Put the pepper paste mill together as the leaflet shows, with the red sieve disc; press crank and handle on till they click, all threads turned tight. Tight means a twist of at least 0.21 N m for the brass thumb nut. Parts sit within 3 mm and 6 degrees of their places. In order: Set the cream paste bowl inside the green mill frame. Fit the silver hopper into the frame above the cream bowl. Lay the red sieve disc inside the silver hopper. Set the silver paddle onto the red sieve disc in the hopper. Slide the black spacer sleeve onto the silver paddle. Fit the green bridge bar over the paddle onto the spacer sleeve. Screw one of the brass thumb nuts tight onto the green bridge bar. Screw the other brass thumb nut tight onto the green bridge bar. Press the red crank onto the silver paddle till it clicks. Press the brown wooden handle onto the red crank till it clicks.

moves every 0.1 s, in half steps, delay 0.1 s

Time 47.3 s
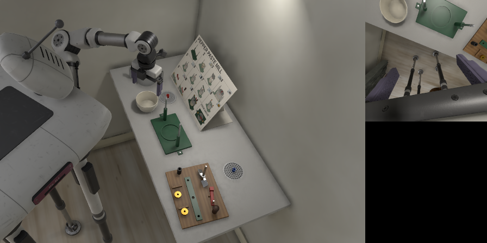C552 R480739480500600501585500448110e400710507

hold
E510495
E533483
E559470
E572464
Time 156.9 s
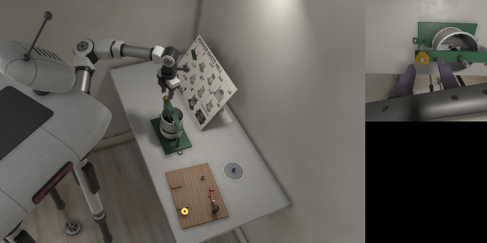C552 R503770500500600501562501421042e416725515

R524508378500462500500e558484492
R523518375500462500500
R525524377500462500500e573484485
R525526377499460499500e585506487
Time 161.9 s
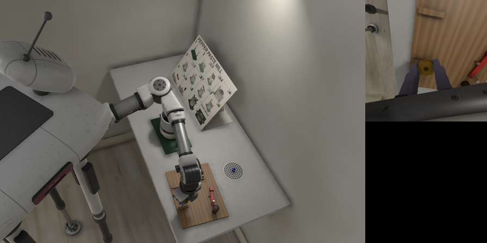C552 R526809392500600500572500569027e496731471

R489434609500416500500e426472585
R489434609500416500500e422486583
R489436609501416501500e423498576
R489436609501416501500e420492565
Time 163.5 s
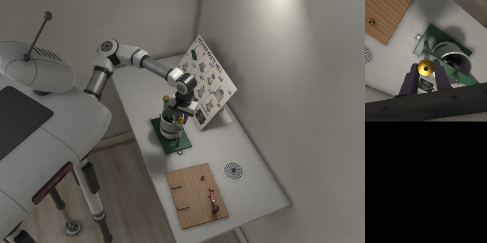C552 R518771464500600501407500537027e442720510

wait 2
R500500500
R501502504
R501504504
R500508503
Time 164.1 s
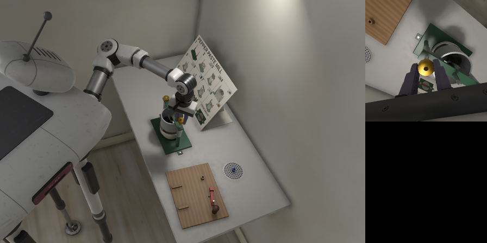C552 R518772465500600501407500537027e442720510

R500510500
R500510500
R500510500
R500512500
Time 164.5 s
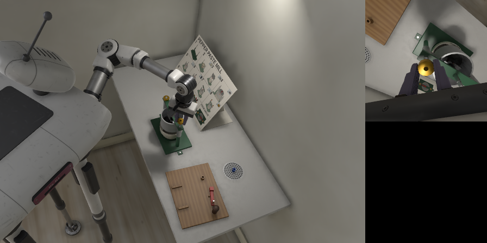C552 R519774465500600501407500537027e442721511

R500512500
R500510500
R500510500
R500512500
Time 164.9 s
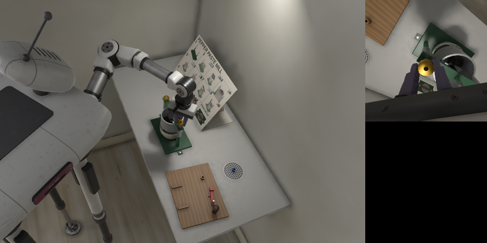C552 R519776465500600501407500537027e442722511

R500512500
R500510500
R500510500
R501512501
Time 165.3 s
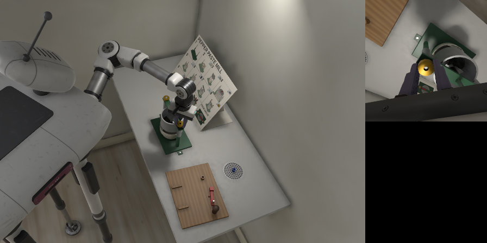C552 R518779465500600501407500537027e442723511

R501512501
R500500500
hold
hold
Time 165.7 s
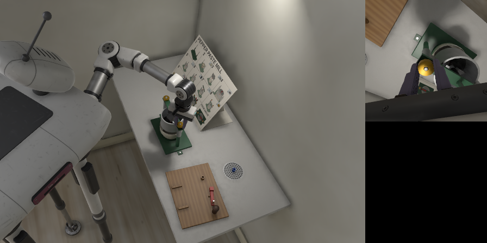C552 R519780465500600501407500537027e442724511

hold
hold
hold
R500500500500506500500
R500500500500530500500
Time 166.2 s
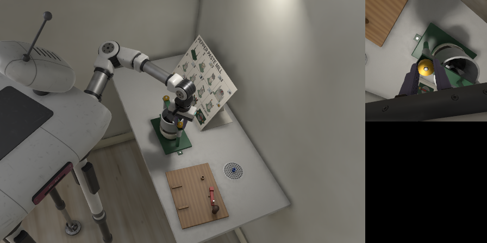C552 R519780465500600501407500538027e442724511

R500500500500558500500
R500500500500584500500
R500500500500602500500
R500500500500608500500
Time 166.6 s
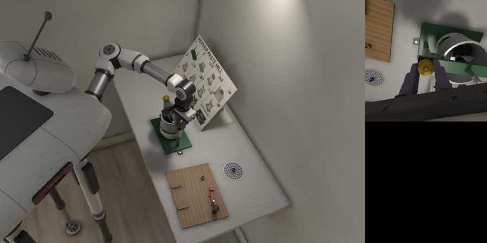C552 R519780465500600501437500577027e443727512

R500500500500610500500
R500500500500610500500
R500500500500610500500
R499500501500610500500e503506500
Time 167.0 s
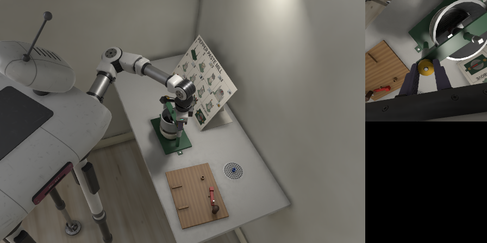C552 R519780465501600500514500599027e444733513

R499500501501610501500
R499500501501608501500
R500500503499608501500e501498499
R500500503500610500500e497484497
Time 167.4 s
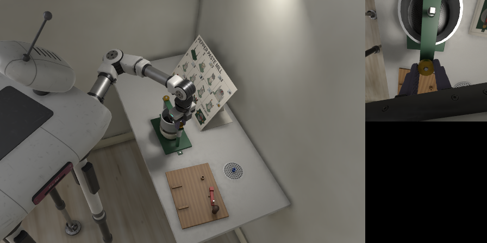C552 R519780465500600500582499557027e445736514

R500500503501610501500
R500500503501610501500e501508501
R500500503500610500500e500492497
R500500503500610500500
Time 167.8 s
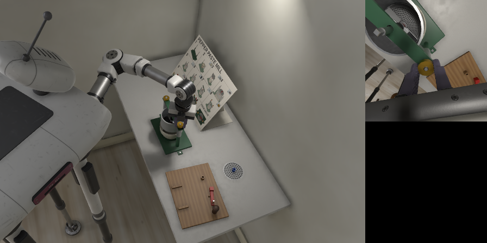C552 R519780465500600500597500478027e445736514

R500500503500608500500
R501500501500608500500e499490499
R501500501500610500500e497482497
R501500501500610500500
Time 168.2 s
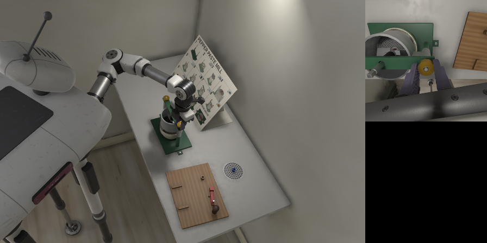C552 R518780465500600500550500413027e445736514

R501502501500608500500
R501502501500594500500
R501502501500574500500
R501502501500542500500
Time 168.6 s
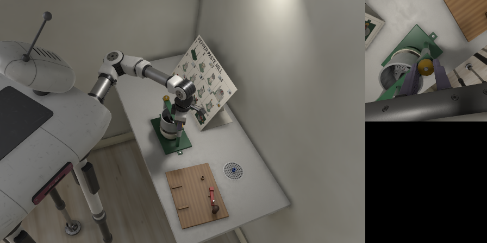C552 R518780465500600500478500402027e446739514

hold
R501502501500502500500
hold
hold
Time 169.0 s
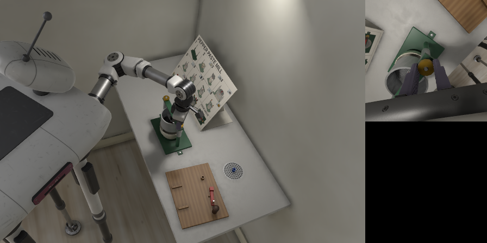C552 R518780465500600500466500406027e446740514

R500500500
hold
R500500500500500500500
hold
R500500500500500500510
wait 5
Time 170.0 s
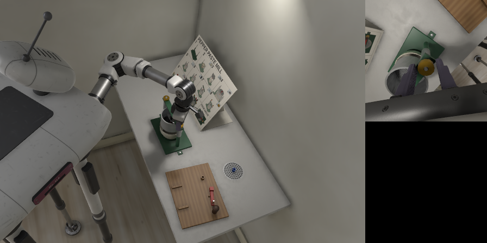C552 R518780465500600500466500406037e446740514

R500500500500498500500
R501500501500474500500
R501502501500446500500
R500502500500420500500
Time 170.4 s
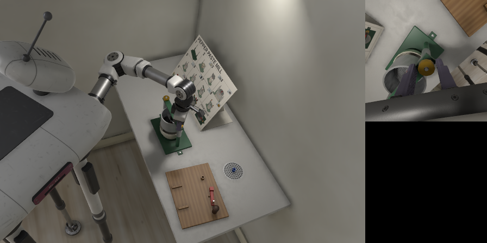C552 R519780465500600500479500402037e446739514

R500500500500402500500
R500498500500392500500
R500500500500390500500
R500500500500390500500
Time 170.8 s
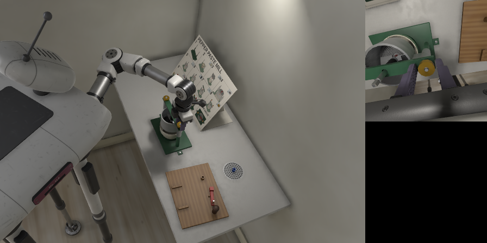C552 R519780465500600501550500414037e445734514

R500500500500390500500
R500498500500390500500
R500500500500392500500
R500500500500392500500
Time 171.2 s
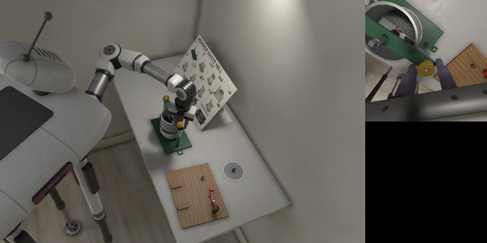C552 R519780465500600500598500479037e443727512

R500500500501390499500
R500500500501390499500e497490497
R500500500499390499500e499504501
R501500499499390499500e499502501
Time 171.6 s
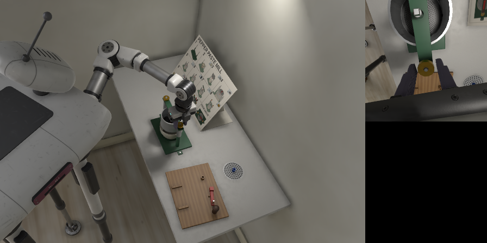C552 R518780465500600501582500557037e442722511

R500498500500390500500e501504501
R500498500500392500500e500500500
R500500500500392500500e501506501
R500502500501390499500e500500500
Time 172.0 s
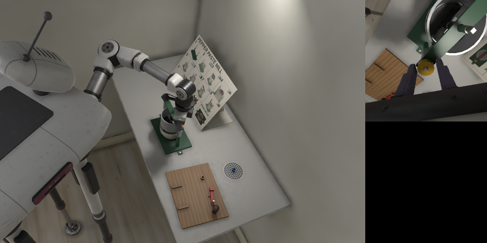C552 R519780465500600500514500599037e442722511

R500502500501390499500e499494499
R500500500500390500500e500500500
R500498500500390500500e500494497
R500500500500390500500e501504501
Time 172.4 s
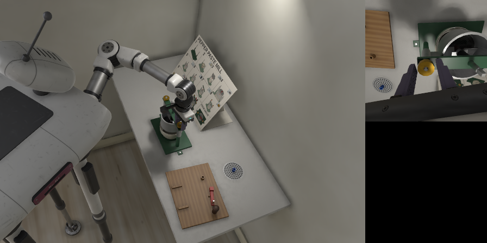C552 R519780465500600500436500577037e442722511

R500500500500392500500e500500500
R500500500500392500500e501506501
R500500500500392500500e503504500
R500500500500402500500
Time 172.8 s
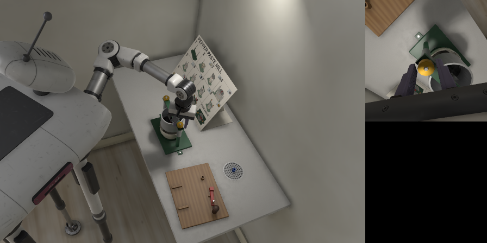C552 R519780465500600500400500505037e442723511

R500500500500420500463
R500500500500452500500
R500500500500482500500
hold
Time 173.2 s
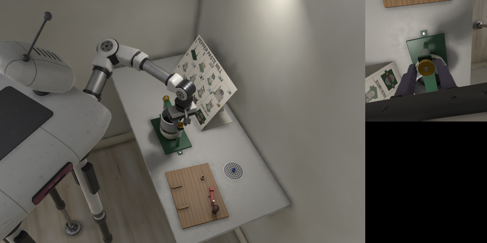C552 R519780465500600500409500458037e442719510

hold
hold
R501500501500502500500
R501500501500524500500
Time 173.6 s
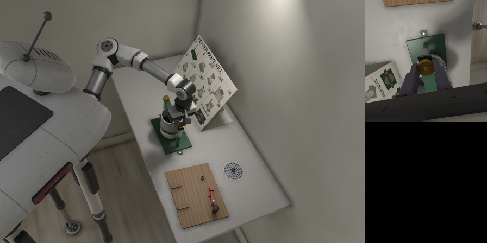C552 R518780465500600500409500458027e441719510

R501500501500554500500
R501500501500582500500e506534511
R501500501500600500500
R501500501500610500500
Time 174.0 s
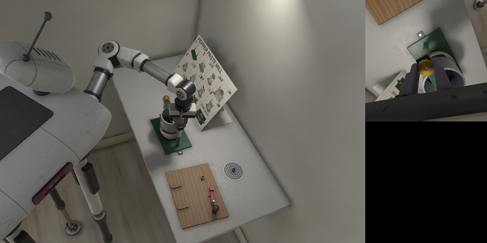C552 R518780465500600500400500502027e442723511

R501500501500612500500
R501502501500612500500
R501502501500612500500
R501502501500612500500e509536506
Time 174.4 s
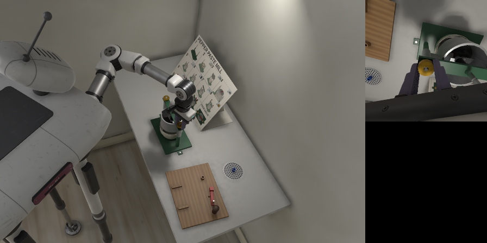C552 R519780465500600501434500575027e444730513

R501502501500612500500
R501502501500612500500e507518501
R501502501500612500500e501496499
R501502501500612500500
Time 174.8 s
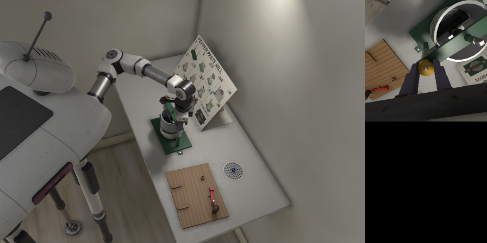C552 R519780465500600501511499599027e445736514

R501502501500610500500e500502500
R501502501500586500500e497486497
R501502501501558501500
R501502501501542501500
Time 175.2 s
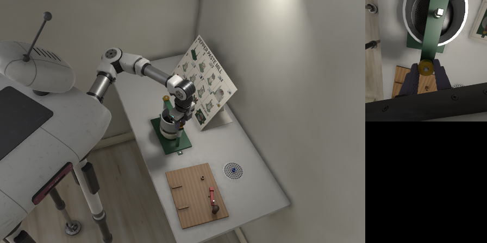C552 R519780465501600500573499569027e445734514

R501502501500538500500
R501502501500538500500
R501502501500540500500
R501502501500562500500
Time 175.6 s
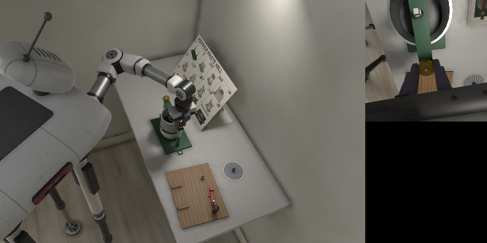C552 R519780465500600501589499545027e445736514

R501502501500590500500e500488497
R501502501500608500500
R501502501501612501500
R501502501501612501500e501494499
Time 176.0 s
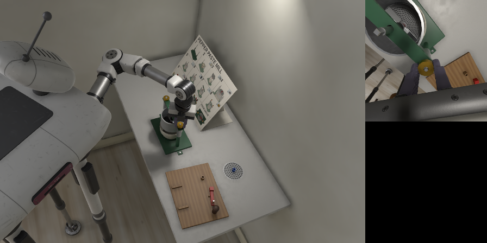C552 R519780465501600500598500478027e445736514

R501502501500610500500e496486499
R501502501500610500500
R501502501501612501500e503504500
R501502501501612501500e499490499
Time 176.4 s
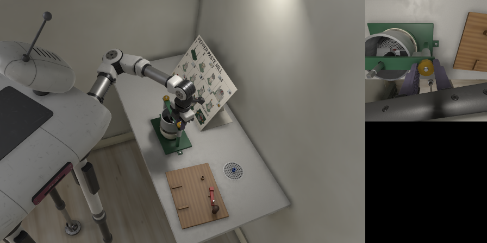C552 R519780465501600500550500413027e445736514

R501502501500610500500
R501502501500598500500
R501502501501580501500
R501502501500550500500
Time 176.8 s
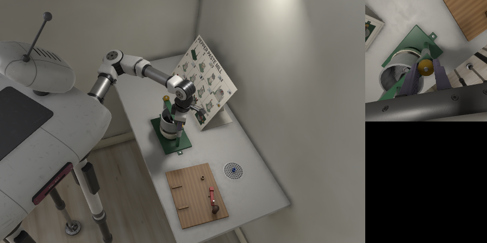C552 R519780465500600500476500403027e445737514

hold
hold
R500500500500500500500
hold
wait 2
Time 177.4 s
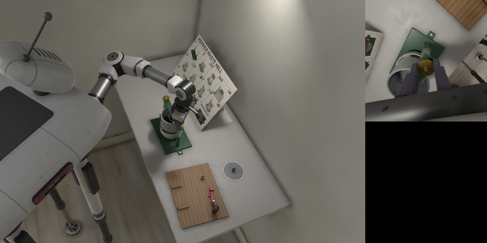C552 R519780465500600500461500408027e446739514

R500500500500500500510
hold
hold
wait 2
R500500500500480500500
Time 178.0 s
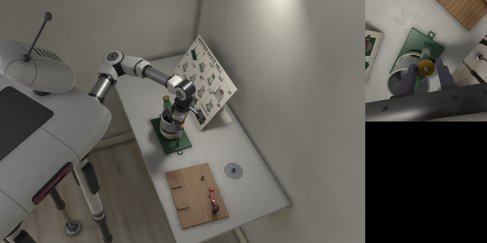C552 R519780465500600500461500408037e446739514

R501502501500452500500
R501502501500424500500
R500500500500404500500
R500500500500394500500
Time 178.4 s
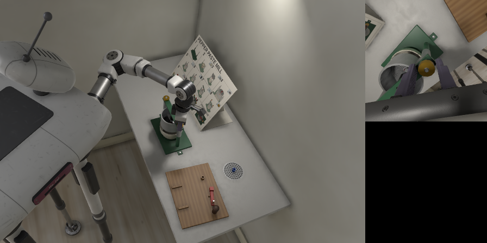C552 R519781465500600500493500400037e445737514

R500500500500390500500
R500500500500390500500
R500498500500390500500
R500498500500390500500
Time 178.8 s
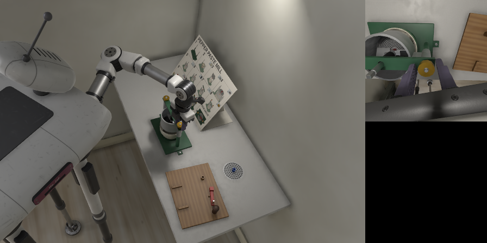C552 R519781465500600500568500427037e444730513

R500500500500392500500
R500500500501392499500
R500500500500390500500e496484496
R500500500500390500500e499502501
